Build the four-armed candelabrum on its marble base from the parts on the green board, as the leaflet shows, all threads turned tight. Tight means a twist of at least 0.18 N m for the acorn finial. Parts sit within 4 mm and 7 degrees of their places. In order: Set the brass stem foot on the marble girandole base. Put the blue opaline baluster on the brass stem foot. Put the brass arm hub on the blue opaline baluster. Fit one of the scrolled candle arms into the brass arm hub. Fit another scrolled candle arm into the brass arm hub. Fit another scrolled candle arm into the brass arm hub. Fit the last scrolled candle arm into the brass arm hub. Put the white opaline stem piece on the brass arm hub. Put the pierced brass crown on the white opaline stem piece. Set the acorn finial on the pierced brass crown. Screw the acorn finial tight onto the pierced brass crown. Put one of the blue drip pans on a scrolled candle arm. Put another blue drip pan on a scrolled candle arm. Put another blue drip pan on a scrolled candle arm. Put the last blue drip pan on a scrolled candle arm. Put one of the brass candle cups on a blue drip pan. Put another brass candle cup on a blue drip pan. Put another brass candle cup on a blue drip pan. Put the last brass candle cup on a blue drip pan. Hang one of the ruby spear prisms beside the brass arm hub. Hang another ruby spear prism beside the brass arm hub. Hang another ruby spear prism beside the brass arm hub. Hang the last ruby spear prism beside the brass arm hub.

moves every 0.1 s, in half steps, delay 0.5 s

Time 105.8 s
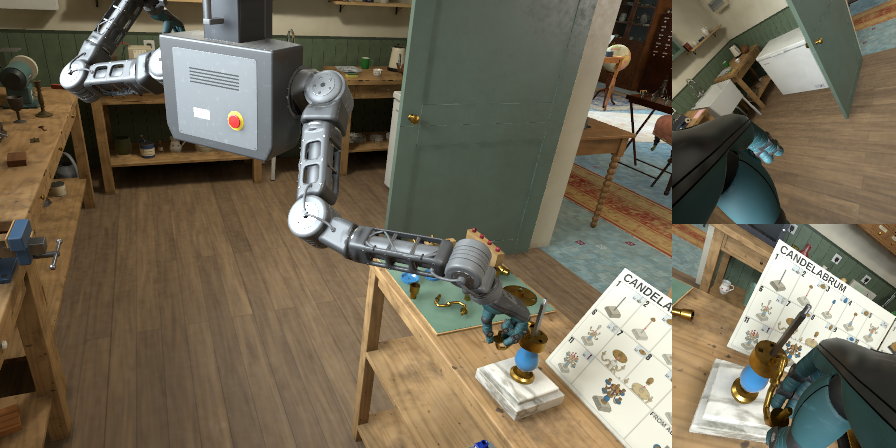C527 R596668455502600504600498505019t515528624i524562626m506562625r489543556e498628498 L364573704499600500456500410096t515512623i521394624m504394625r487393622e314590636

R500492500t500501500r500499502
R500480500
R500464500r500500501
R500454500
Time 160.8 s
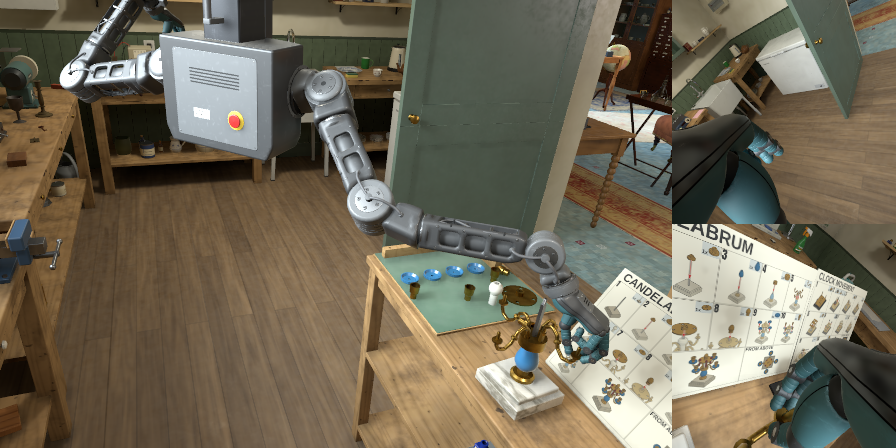C527 R631664442499600496583499444012t515534623i524558625m507564626r490543556e528615494 L364573704499600500456500410096t515512623i521394624m504394625r487393622e314590636

R498500507494502502500
R498498507492500501500
R496498506492498501500
R496498506492500501500
R498498507493500503500
R498500507494500502500
hold
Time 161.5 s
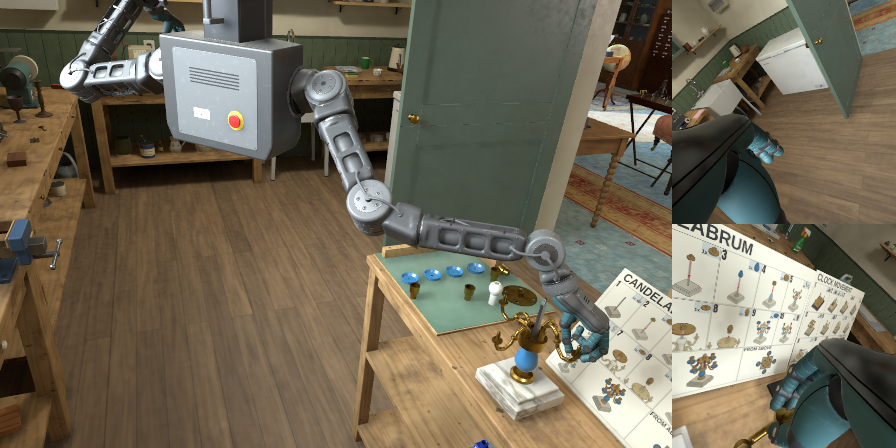C527 R631664443499600494582498443012t515534623i524558625m507563626r490543556e527615493 L364573704499600500456500410096t515512623i521394624m504394625r487393622e314590636

hold
hold
R499504503
R501510502500498500500
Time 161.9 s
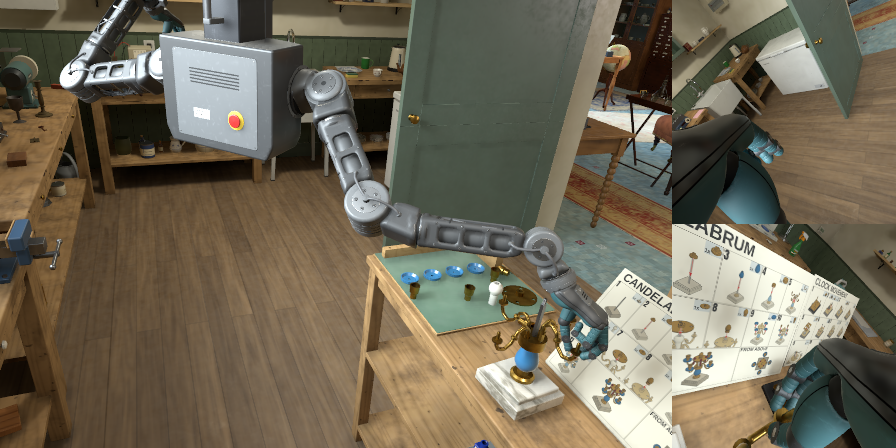C527 R630663443498599488582495443012t515534623i524558625m507563626r490543556e526616493 L364573704499600500456500410096t515512623i521394624m504394625r487393622e314590636

R501514502
R499514503
R499514503
R497516503
R498516505
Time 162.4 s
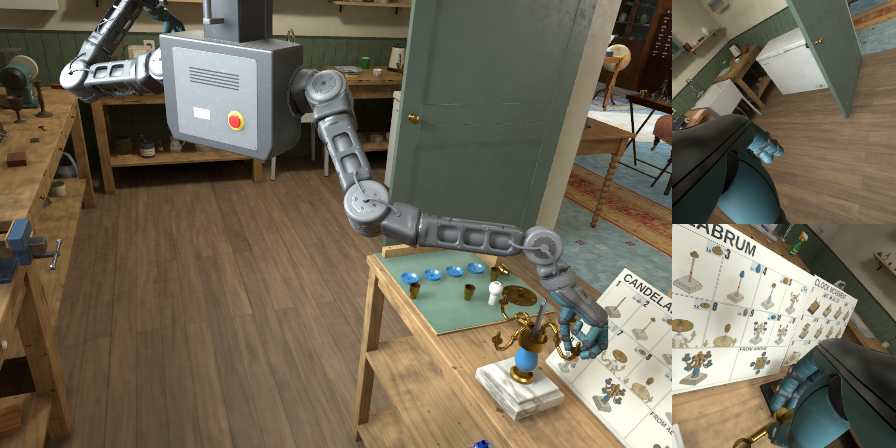C527 R630663443498599487582495443012t515534623i524558625m507563626r490543556e526616493 L364573704499600500456500410096t515512623i521394624m504394625r487393622e314590636

R498516505
R498498505t502512496
R498494505
hold
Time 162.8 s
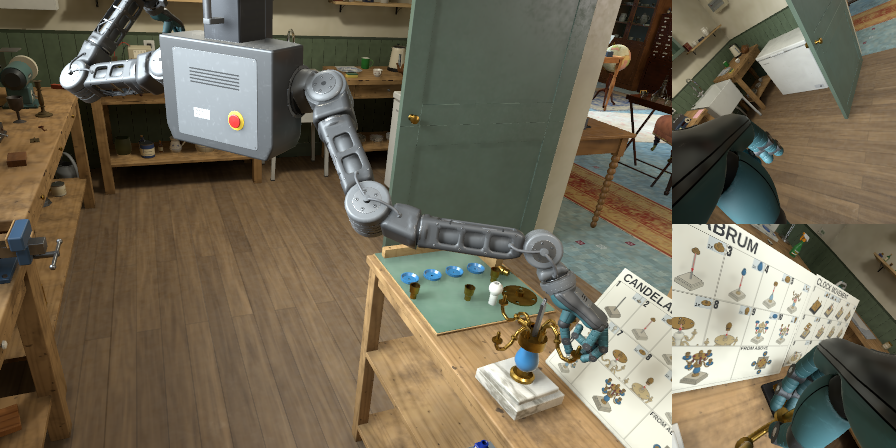C527 R630665443498599487583494444012t515535623i524558625m507564626r490543556e526616494 L364574704499600500456500410096t515512623i521394624m504394625r487393622e314590636

hold
Rm499482491
hold
R498498505
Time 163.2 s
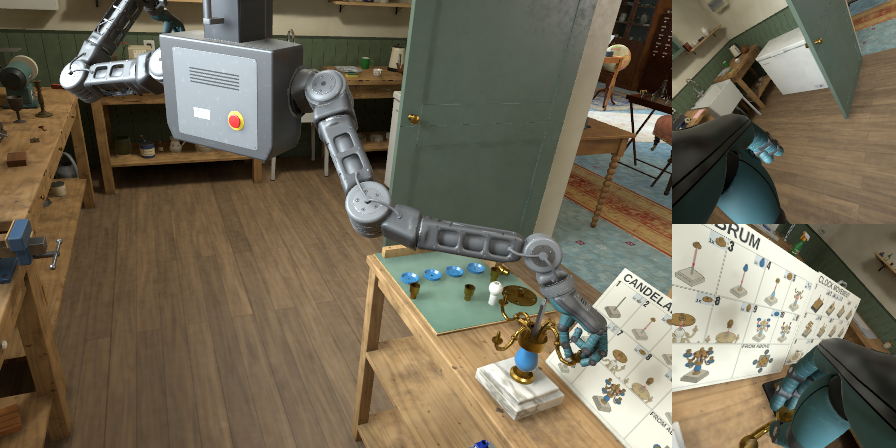C527 R631666442498599487583494444011t515535623i524558625m507565626r490543556e526616494 L364574704499600500456500410096t515512623i521394624m504394625r487393622e314590636

R498492505
R500490504
R499498503
R499504503
hold
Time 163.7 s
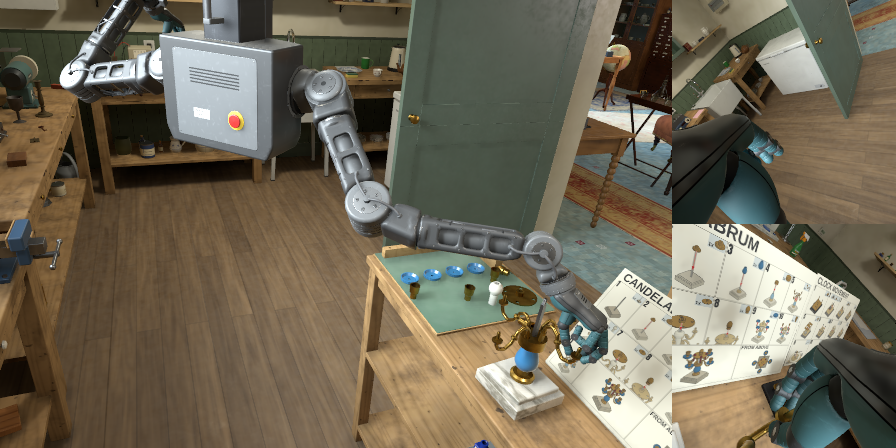C527 R630665443498599487583494444011t516535623i524558625m507564626r490543556e526616494 L364574704499600500456500410096t515512623i521394624m504394625r487393622e314590636

hold
hold
R499494503i499496499
R500484504498500501500
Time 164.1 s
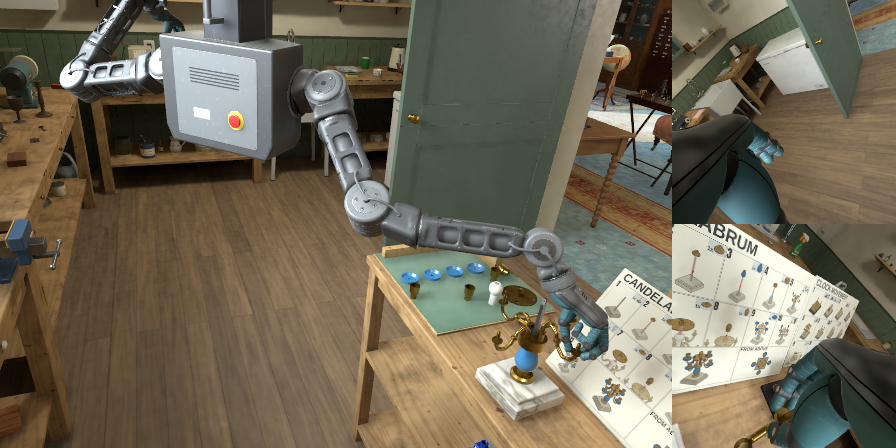C527 R630663443498599487583494444012t516534623i524558624m507563625r490543556e526616493 L364573704499600500456500410096t515512623i521394624m504394625r487393622e314590636

R500486504496498500500
R500492504493498498500
R499498503490500497500t499516494i499497499
R499500503490500497500
R499500503493500498500
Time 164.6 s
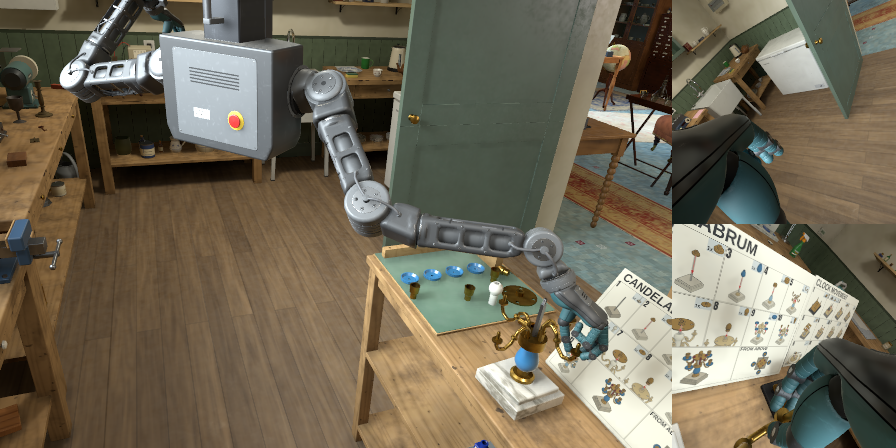C527 R630663443498599487583494444012t516533623i524558625m507563625r490543556e526616493 L364573704499600500456500410096t515512623i521394624m504394625r487393622e314590636

hold
hold
hold
hold
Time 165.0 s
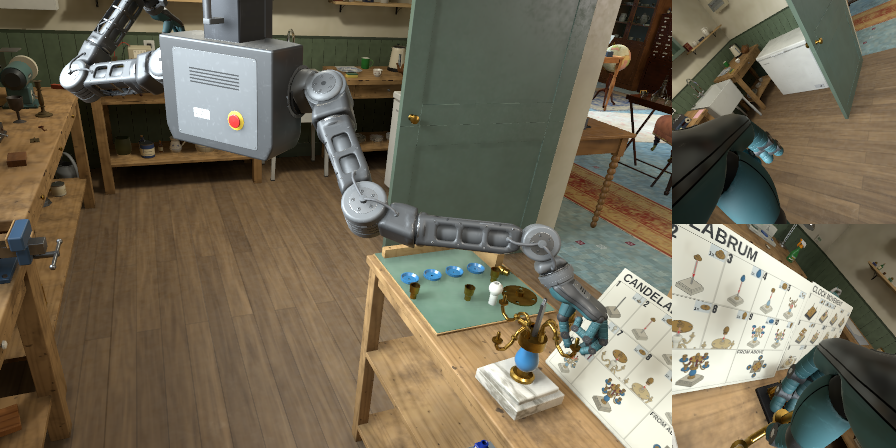C527 R630661444499598481583490445012t517532624i524557624m507561624r490543556e524616493 L363573704499600500456500410096t515512623i521394624m504394625r487393622e314590636

hold
hold
R501500497t498517495i499498500m499487494
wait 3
R500496496504500500500
R502496493509500501500
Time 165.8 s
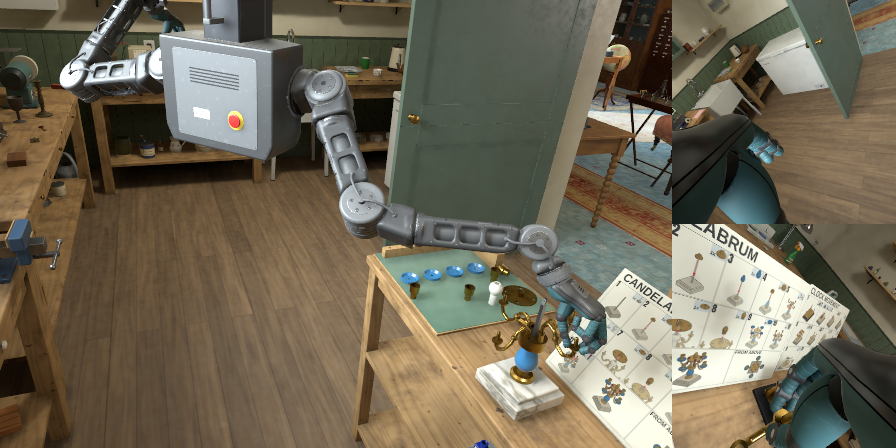C527 R630661444499598479583489445012t517532624i524557624m507561624r490543556e523617493 L364573704499600500456500410096t515512623i521394624m504394625r487393622e314590636

R502494493509500501500
R502494495509498501500
hold
R499500498503500501500
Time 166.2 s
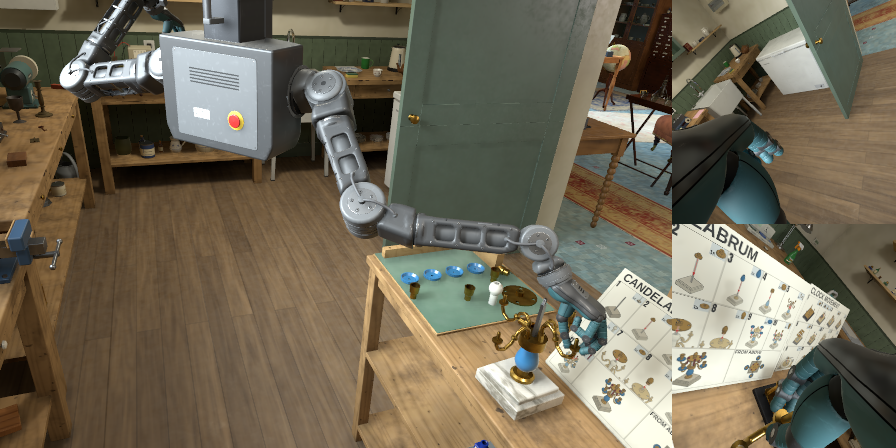C527 R630661444499598480583489445013t516532624i523558625m507561624r490543556e524617493 L363573704499600500456500410096t515512623i521394624m504394625r487393622e314590636

Rt497517494i500497499
hold
hold
R501502497507500502500
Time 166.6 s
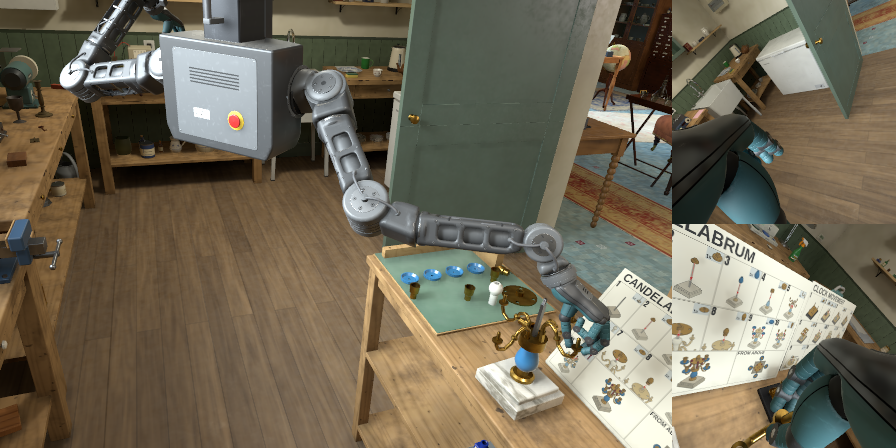C527 R630660443499599486583493445013t516532624i523558625m507561624r490543556e525615493 L364573704499600500456500410096t515512623i521394624m504394625r487393622e314590636

R502504495512500504500
R502506495510500503500
R499508498
R498510501
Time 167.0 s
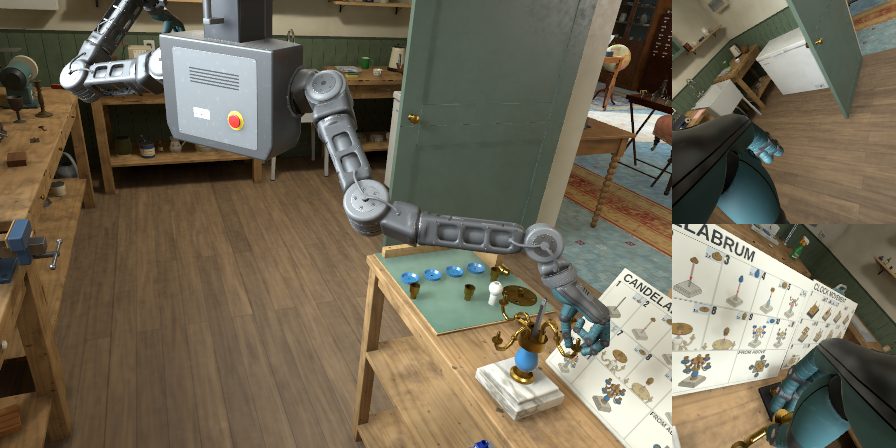C527 R630661443498599487583494445013t516532624i524557625m507561624r490543556e526615493 L364573704499600500456500410096t515512623i521394624m504394625r487393622e314590636

R501510502
hold
R500502500
hold
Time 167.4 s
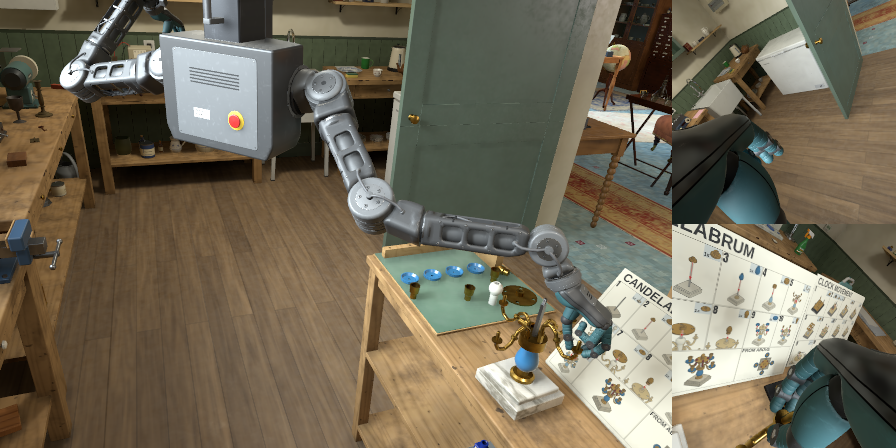C527 R631662442497600493583499445013t515532624i524557625m507561624r490543556e528614493 L364573704499600500456500410096t515512623i521394624m504394625r487393622e314590636

hold
hold
hold
R498500501
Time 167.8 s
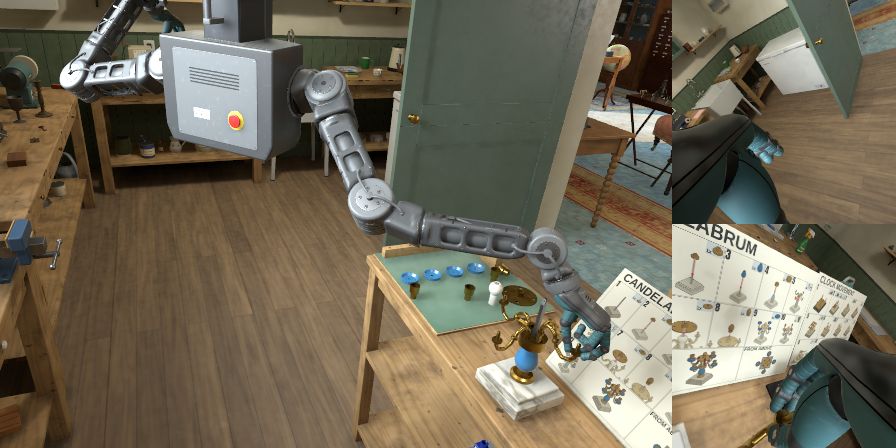C527 R631663442497600493583499445012t514532624i524557625m507562625r490543556e528614493 L364573704499600500456500410096t515512623i521394624m504394625r487393622e314590636

hold
hold
Rt500517494i500498499
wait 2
R500494500
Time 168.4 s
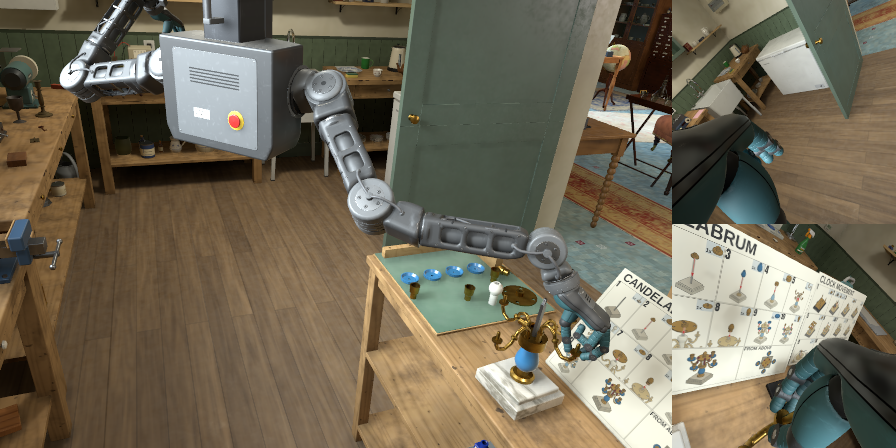C527 R630663442497600493583499445012t514532624i524557625m507562625r490543556e528614493 L364573704499600500456500410096t515512623i521394624m504394625r487393622e314590636

R500488500
R500492500
R502500499
hold
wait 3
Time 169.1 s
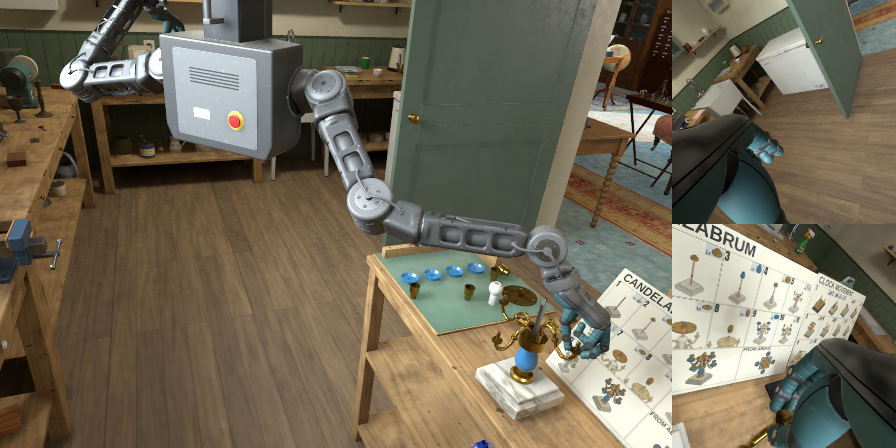C527 R630662442497600493583499445012t515532624i524557625m507562625r490543556e528614493 L364573704499600500456500410096t515512623i521394624m504394625r487393622e314590636

R501496502500502500500
R501492502500506500500
R500494500502508499500t501517494i499499500
R500496500502510499500
